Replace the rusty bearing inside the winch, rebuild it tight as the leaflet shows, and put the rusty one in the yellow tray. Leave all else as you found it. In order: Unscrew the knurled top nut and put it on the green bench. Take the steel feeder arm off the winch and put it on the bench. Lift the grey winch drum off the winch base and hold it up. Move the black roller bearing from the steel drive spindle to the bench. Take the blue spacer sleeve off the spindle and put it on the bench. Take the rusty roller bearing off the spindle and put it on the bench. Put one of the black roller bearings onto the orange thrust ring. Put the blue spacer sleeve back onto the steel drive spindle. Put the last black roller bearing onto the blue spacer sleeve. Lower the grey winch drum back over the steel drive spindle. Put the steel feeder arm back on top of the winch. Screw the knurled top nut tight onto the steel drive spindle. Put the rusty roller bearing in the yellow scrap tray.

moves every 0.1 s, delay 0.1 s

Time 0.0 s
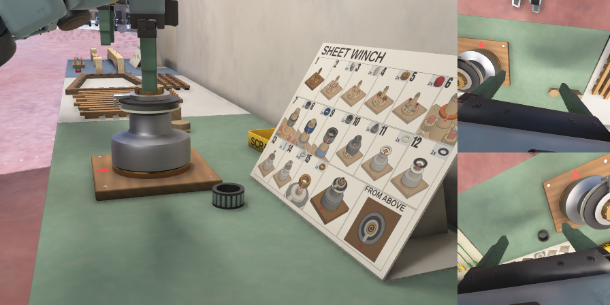C516 R472526435500600500485500599110e431504379 L433516533500600500484500599110e394496590

hold
B499498502
B498492506
B496484512
B494477517
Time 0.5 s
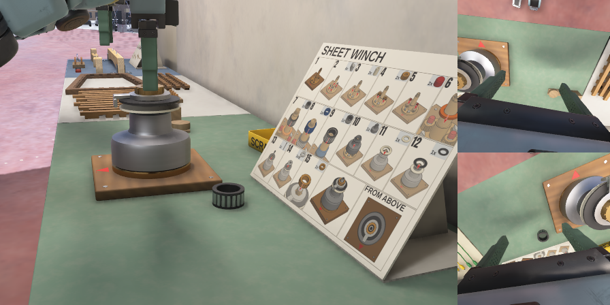C516 R473526435500600500483500599110e432504379 L432516533500600500483500599110e393496589

B493472521
B493469523
B493468523
B493470522
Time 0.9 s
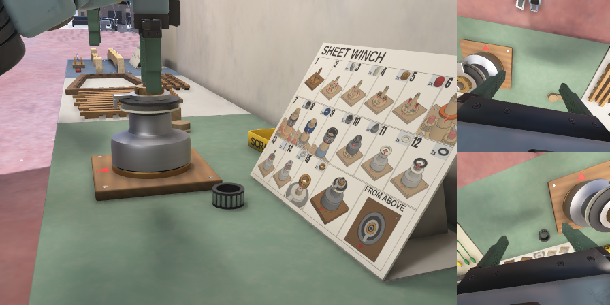C516 R474526431500600500476500597110e438504372 L426516526500600500476500597110e383496578

B494475519
B495481515
B497488509
hold
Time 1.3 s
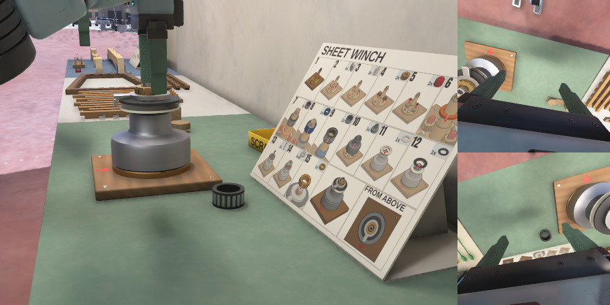C516 R475526428500600500472500596110e441504368 L423516521500600500471500596110e377496571

hold
hold
hold
hold
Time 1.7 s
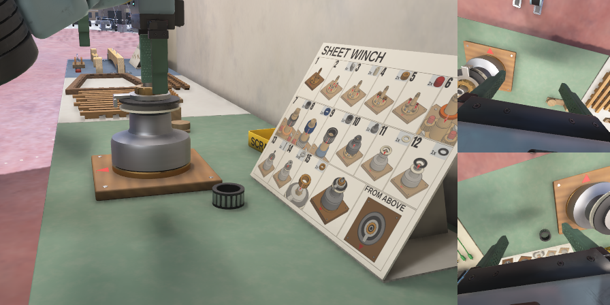C516 R475526429500600500472500596110e441504368 L423516521500600500471500596110e377496572

hold
hold
R500500502500500500460
R498500508500503500460e501495504 L501501500499502498500
R496500517500506500464e500488509 L501502499498504495500e492498506
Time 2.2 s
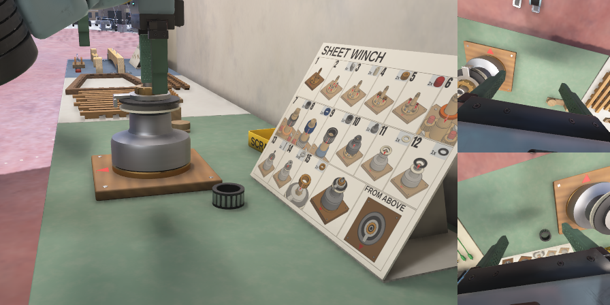C516 R475526429500600500472500596104e441504368 L423516521500600500471500596110e377496572

R494500531500511500500e500479517 L502504499497507491500
R491500543500515500500e500473528 L503505499495510488500
R490499550500517500500e498472534 L503506499494512487500
R490500551500518500500e499481541 L503506498494512486500
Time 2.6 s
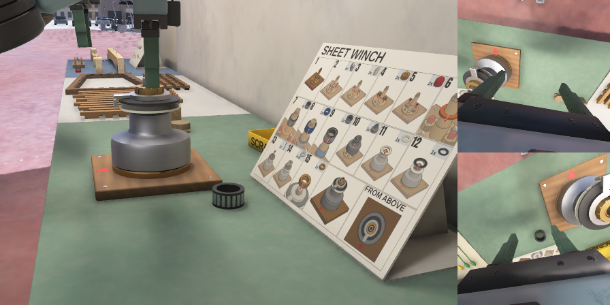C516 R472526444500600500490500600068e441493380 L424518520515599493484509598110e371499577

R490500551500518500500e499491545 L503505497494511486500
R490500551500518500500e497495547 L503505497494511486500
R490500551501518500500e494494546 L503506498494512486500
R491500547501516499500e492495543 L503505498494512486500
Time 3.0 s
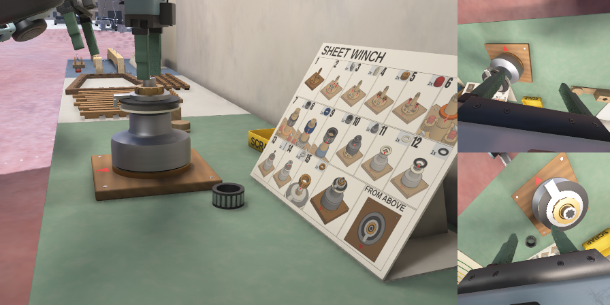C516 R468526467500600499518501598068e440489400 L426520519533592481505519598110e363506583

R493501535500512499500e492498533 L503505497494512486500
R495501522500511500500e494499523 L503505497494512486500
R498500511500524500500e496499511 L504506496494511486500
R500500503500540500500 L506507495494511486500
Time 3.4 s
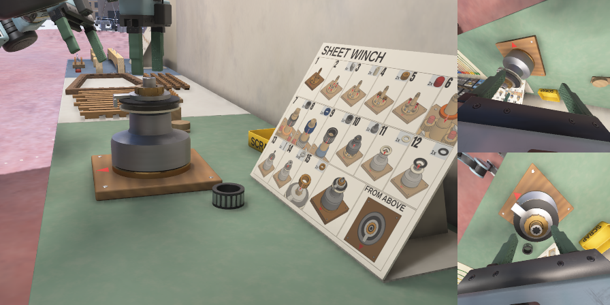C516 R465526480500600499540501592068e437488412 L427523518546582466527524593110e354513588

R500500500500548500500 L509508494494512486500
R501500499500549500500 L511510493494512486500
R501500500500549499500 L513511492494512486500
R500500500500548499500 L515512491494511486500
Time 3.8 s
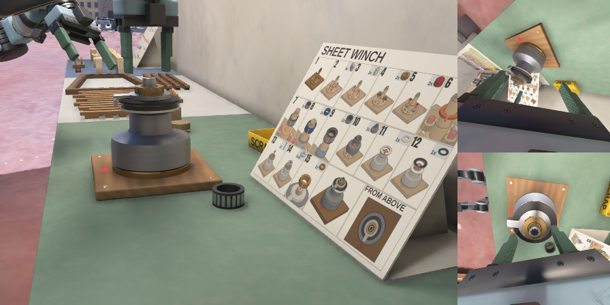C516 R465526481500600499590501543068e437487412 L431527515554567450549523584110e348521589

R499500500500549500500 L518515490493511486500
R500500500500549500500 L520516489494512486500
R501500500500549500500 L521516489494512486500
R500500500500546500500 L521517489494511486500
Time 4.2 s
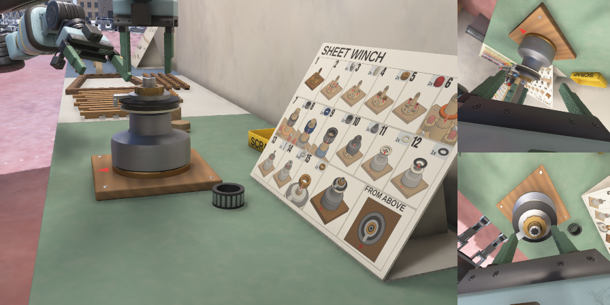C516 R465526481500600500596500471068e436486411 L439533510556550434568518571110e349531588

R500500500500528500500 L521517489494511486500
R500499500500509500500 L520516488494511486500
R500500500 L520516489494511486500
L519516490495511487500
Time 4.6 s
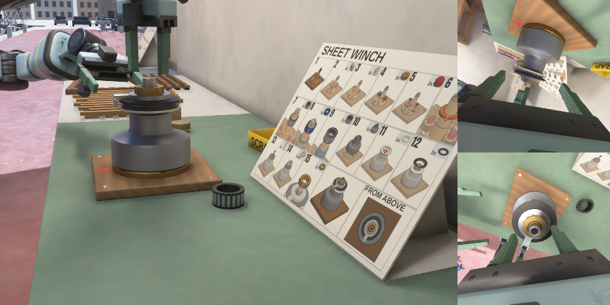C516 R465526481500600500580500440068e436485411 L447539506553534422580510559110e353540584

L514512492496508490500
L508508494497505493500
L504504497499502496500
hold
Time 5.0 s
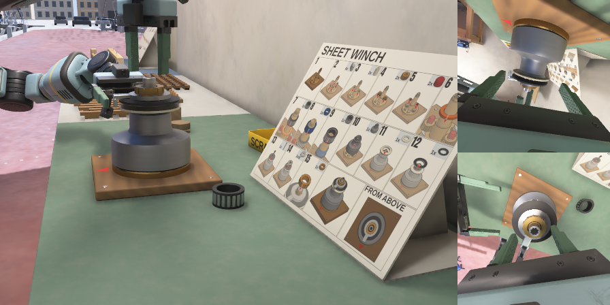C516 R465526481500600500581500441068e436485411 L454545502546520414588501547110e358552576

hold
hold
R500503500500498500500
R500508499500496500500
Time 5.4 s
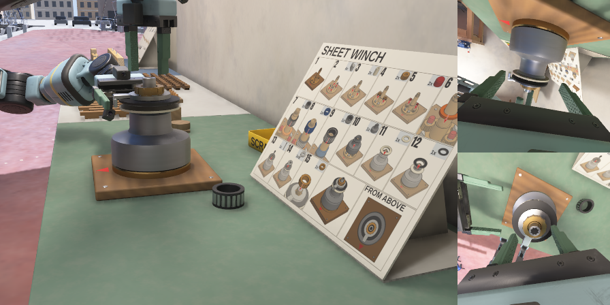C516 R465527481500600500581500442068e436486411 L454545502547520414588500547110e358552576

R501514499500492500500e502503497
R502518499500490500500 Le500497502
R501517499500493500500
R500514500
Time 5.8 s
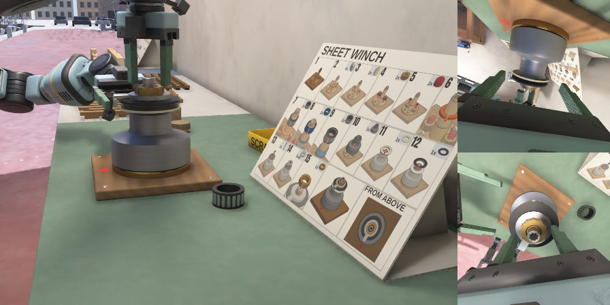C516 R465533480500600500587500451068e437488410 L454545502547520414588500548110e358551576

R500508500
hold
hold
hold
R500500500500500500460
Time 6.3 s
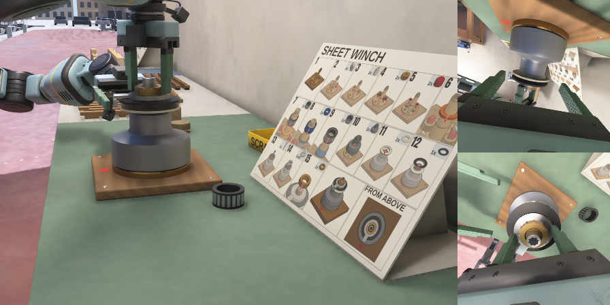C516 R465536480500600500587500452068e438489409 L454545502547520414588500548110e358552576

R500500500500500500460
R500500500500500500460
R500500500500500500460
R500500500500500500490
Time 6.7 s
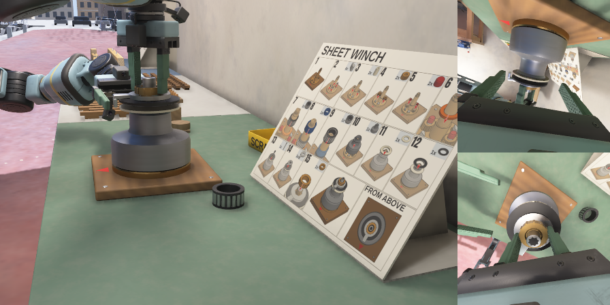C516 R465536480500600500588500452052e438489409 L454545502547520414588500548110e358552576

R500500500500500500490
R500500500500488500490
R500500500500468500500
R500499500501454500500
R500499500501450500500
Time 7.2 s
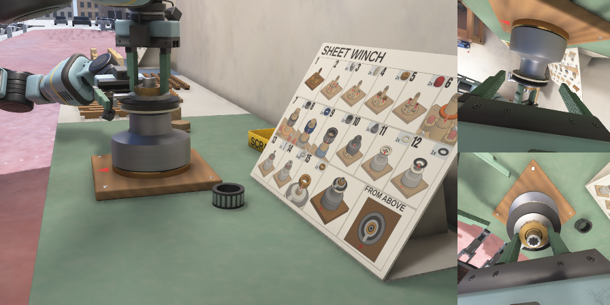C516 R465536480500600500598500482052e438490409 L454545502547520414588500548110e358552576

R500499500501449500500
R500499500501449500500
R500499500501450500500
R500499500501449501500
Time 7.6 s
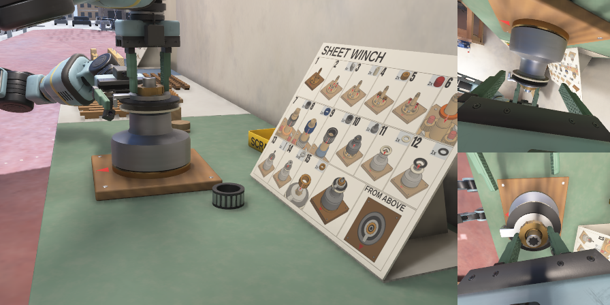C516 R466535480500600499578500563052e439493410 L454545502547520414588500548110e358552576

R500499500501448501500
R499499500501449501500
R499499500501450501500e500500498
R499499500500450501500
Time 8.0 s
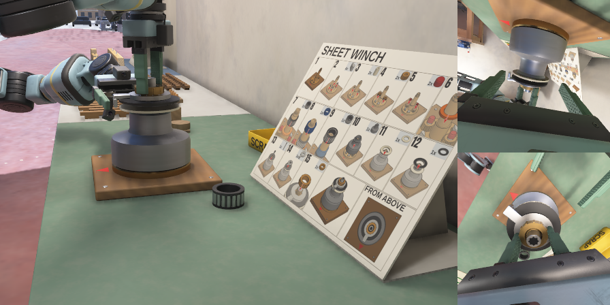C516 R466535481500600500520500598052e439494410 L454545502547520414588500548110e358552576

R499499499500450500500
R499499499500449500500
R499499499500449501500
R499499499500449501500
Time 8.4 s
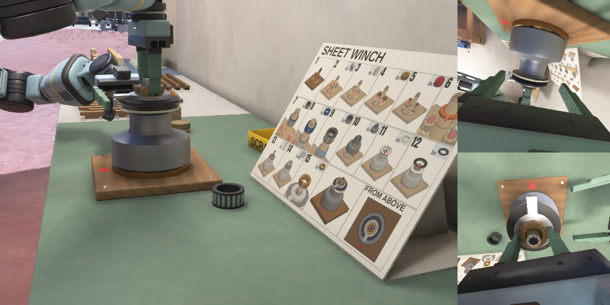C516 R466535481501600500439501579052e439495410 L454545502547520414588500548110e358551576

R499499499500460501500
R500499499500482501500
R500500499500496501500
hold
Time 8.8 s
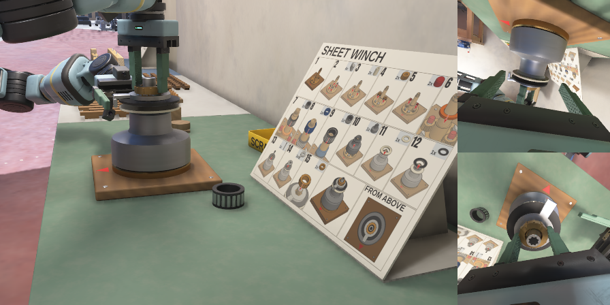C516 R466535481501600500415501552052e440496410 L454545502547520414588500548110e358551576

hold
R500500499500500501515
R500500499500500501510
hold
hold
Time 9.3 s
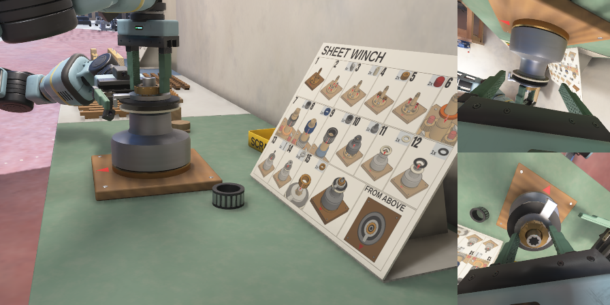C516 R466535480500600500415500552062e440496410 L454545502547520414588500547110e358551576

R499500500500513500500
R499500500500535500500
R500500500500549500500
R500500500500553500500
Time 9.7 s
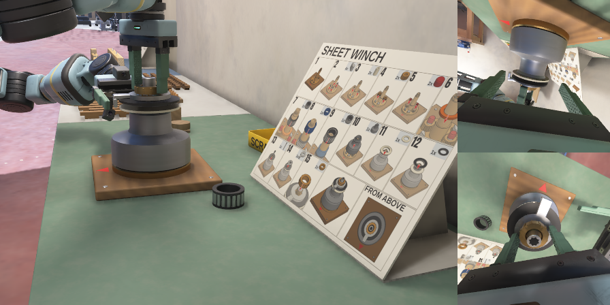C516 R465535480500600500437500578062e440496410 L454545502547520414588500548110e358551576

R500500500500554500500e499494499
R500500500500554500500
R500499500500553500500
R500500500500554500500
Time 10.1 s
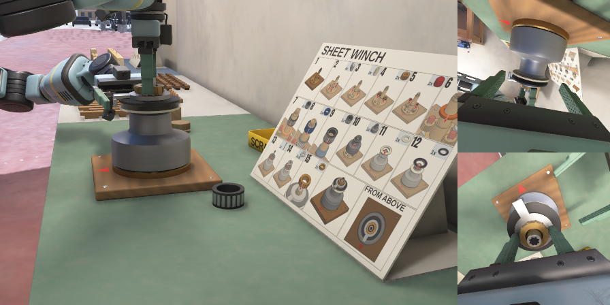C516 R465535480500600500514500599062e439494409 L454545502547520414588500548110e358551576

R500500500500554500500
R500500500500554500500
R500500500500554500500
R500500500500554500500e498493499
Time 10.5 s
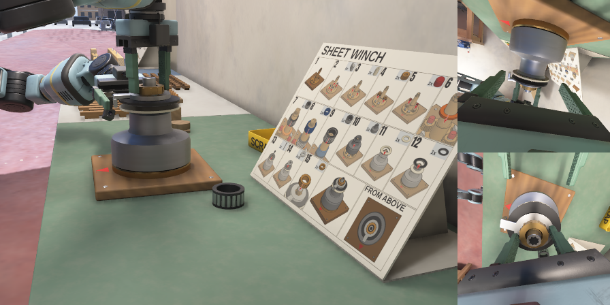C516 R466535480500600500582500557062e439492409 L454545502547520414588500548110e358551576

R500500500500554500500
R500499500500553500500
R500500500500554500500
R500500500500554500500
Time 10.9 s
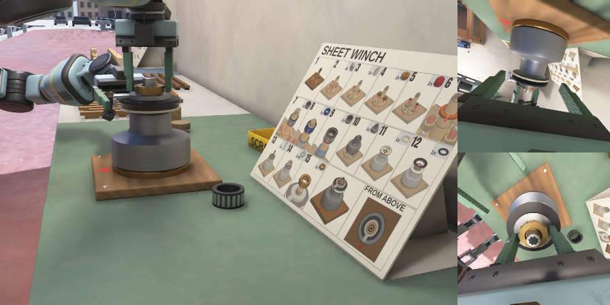C516 R466535480500600500598500479062e438490409 L454545502547520414588500547110e358552576

R500500500499555500500
R500500500499554500500
R500500500500554500500e497492500
R500500500500554500500
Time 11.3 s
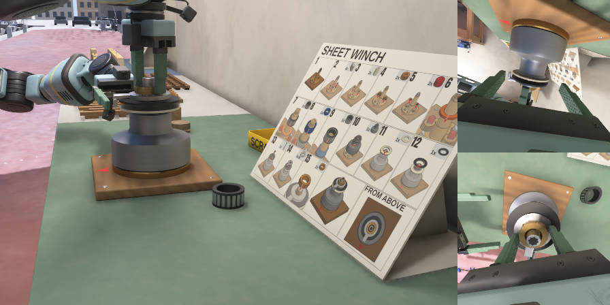C516 R466535480500600500551500414062e437487409 L454545502547520414588500548110e358552576

R500500500500554500500
R500500500500554500500
R500500500500554500500
R500500500500553500500
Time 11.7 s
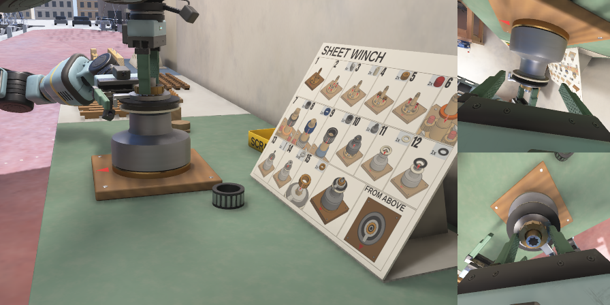C516 R466535480500600500481500402062e436485409 L454545502547520414588500548110e358552576

R500500500500554500500
R500500500499554500500e495490502
R500500500499554500500
R500499500500554500500
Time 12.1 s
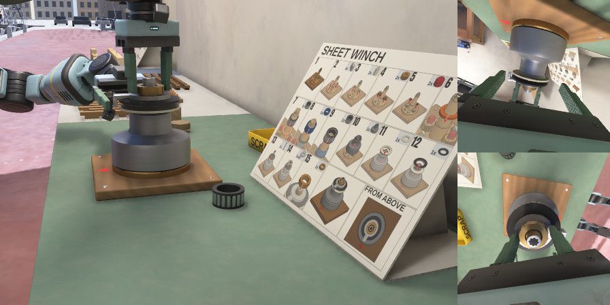C516 R466535480500600500410500456062e435481410 L454545502547520414588500548110e358551576

R499500500500542500500
R500500500500520500500
hold
hold
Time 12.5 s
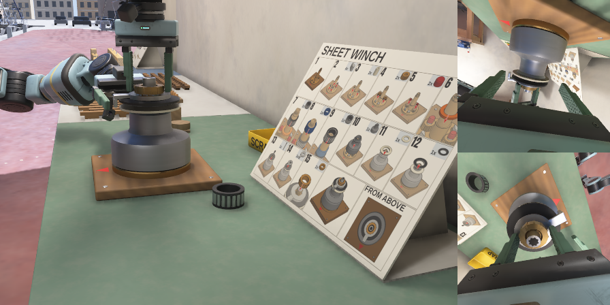C516 R465535480500600500400500503062e434480410 L454545502547520414588500548110e358551576

hold
R500500500500500500460
R500500500500500500460
R500500500500500500460
R500500500500500500490
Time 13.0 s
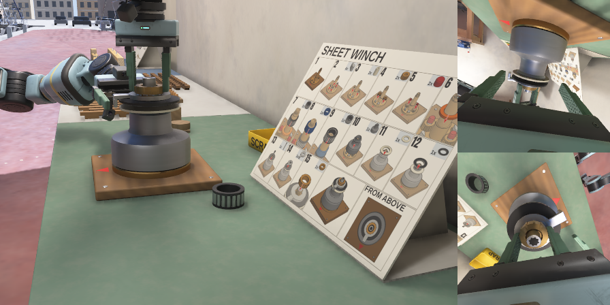C516 R465535480500600500400500503052e434480410 L454545502547520414588500548110e358551576

R500500500500488500490
R500500500500466500490
R500500500500451500500
R500500500500447500500
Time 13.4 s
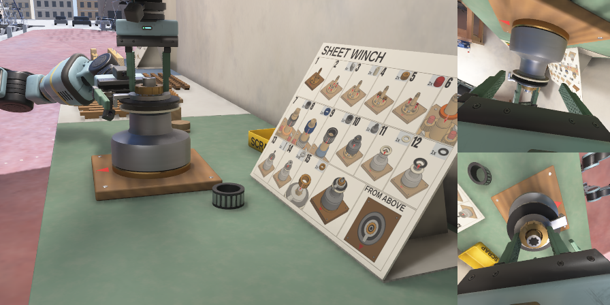C516 R466535480500600500402500479052e434481410 L454545502547520414588500548110e358551576

R500500500500447500500
R500500500501446500500
R500500500501447500500
R499500500500446500500
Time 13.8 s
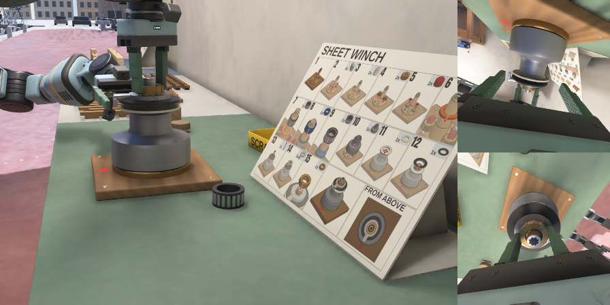C516 R466535480500600500457500410052e436485410 L454545502547520414588500548110e358551576

R499500500500447500500e501503499
R499500499500446501500
R499500499500446501500
R499500499500447501500
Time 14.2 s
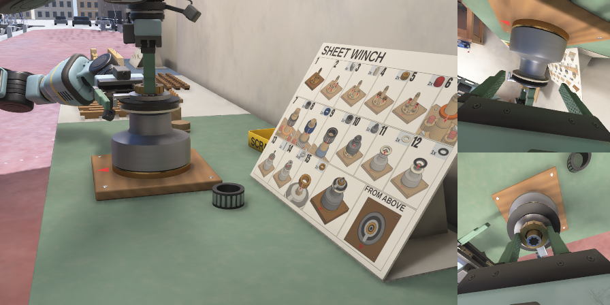C516 R466535481500600500535500406052e437487410 L454545502547520414588500548110e358551576

R499500499500446501500
R499500499500446501500
R500500499500447501500
R500500499500447501500
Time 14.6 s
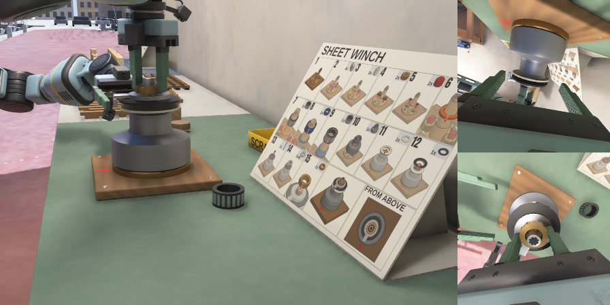C516 R466535481501600500592499462052e438490410 L454545502547520414588500548110e358551576

R500500499500447501500
R500500499500447501500e500501499 L500500500
R500500499500446501500
R500500499500446501500
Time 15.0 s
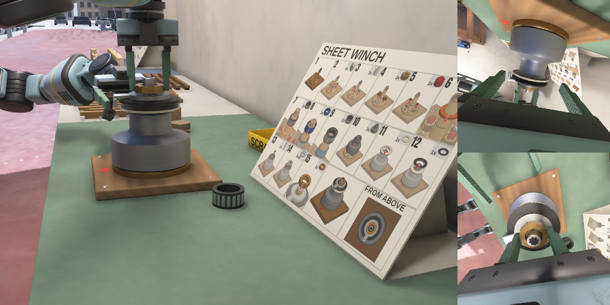C516 R465535481501600500595499531052e438491409 L454545502547520414588500548110e358552576

R500500499500446501500
R500500499500446501500
R500500499500446501500
R501500499500447501500
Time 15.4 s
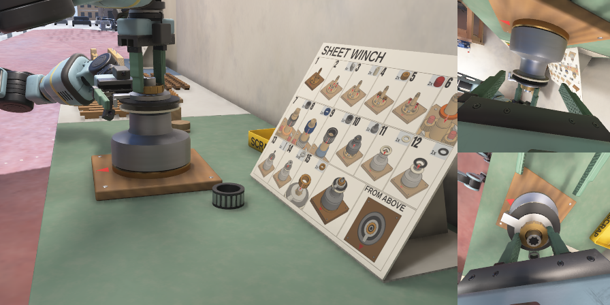C516 R465535481501600500533499594052e439494409 L454545502547520414588500548110e358552576

R501500499500446500500
R501500499500447500500
R501500499500447500500
R501500500500446500500
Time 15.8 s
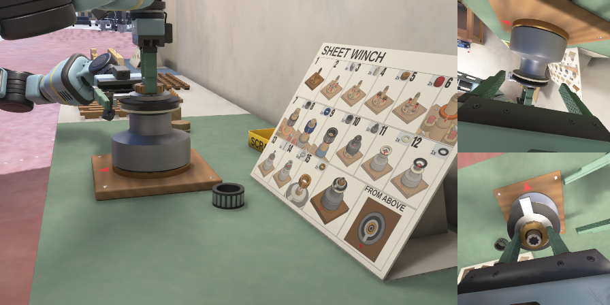C516 R465535480500600500454500589052e440496410 L454545502547520414588500548110e358552576

R501500500500458500500
R500500500500481500500
R500500500500495500500
Re499495499
